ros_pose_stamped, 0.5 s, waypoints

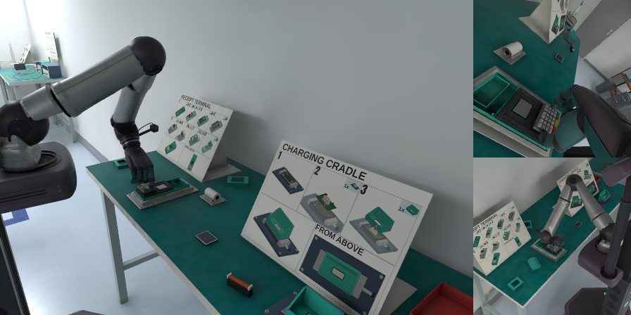R 375 94 57, 0 -2 -100, 12 -99 2, 33, tips 15 14 124, 15 79 126, 6 45 65, -10 42 57, -22 41 52. Base. Camera 93 -976 583, 48 80 -37, 86 -51 0
pose: {position: {x: 0.3751, y: 0.0942, z: 0.0567}, orientation: {x: 0.998, y: 0.061, z: -0.002, w: 0.010}}
gripper: {position: 0.0326}
thumb: {thumb_x: 0.0151, thumb_y: 0.0141, thumb_z: 0.1243}
index: {index_x: 0.0149, index_y: 0.0787, index_z: 0.1257}
middle: {middle_x: 0.0063, middle_y: 0.0446, middle_z: 0.0649}
ring: {ring_x: -0.0097, ring_y: 0.0423, ring_z: 0.0572}
little: {little_x: -0.0216, little_y: 0.0411, little_z: 0.0521}
base: {forward: 0.0000, left: 0.0000, turn_left: 0.000}

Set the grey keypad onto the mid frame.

pose: {position: {x: 0.3756, y: 0.0953, z: 0.0523}, orientation: {x: 0.998, y: 0.056, z: -0.009, w: 0.005}}
gripper: {position: 0.0176}
thumb: {thumb_x: 0.0150, thumb_y: 0.0220, thumb_z: 0.1236}
index: {index_x: 0.0155, index_y: 0.0711, index_z: 0.1251}
middle: {middle_x: 0.0064, middle_y: 0.0443, middle_z: 0.0641}
ring: {ring_x: -0.0106, ring_y: 0.0428, ring_z: 0.0567}
little: {little_x: -0.0213, little_y: 0.0411, little_z: 0.0521}
base: {forward: 0.0000, left: -0.0001, turn_left: 0.000}
